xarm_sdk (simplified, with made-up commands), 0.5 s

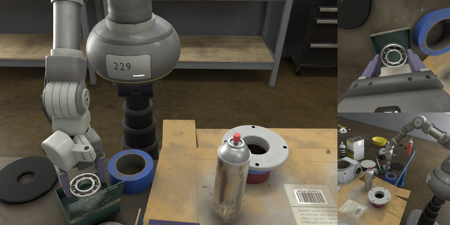R 590 -51 878, 2 1 -100, -57 82 0, 71. Camera 1105 156 1436, -82 -2 -57, -3 100 0
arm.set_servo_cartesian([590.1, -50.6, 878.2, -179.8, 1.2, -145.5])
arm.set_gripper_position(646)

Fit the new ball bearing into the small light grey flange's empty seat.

arm.set_servo_cartesian([554.2, 37.6, 937.8, -179.7, 0.4, -147.6])
arm.set_gripper_position(497)
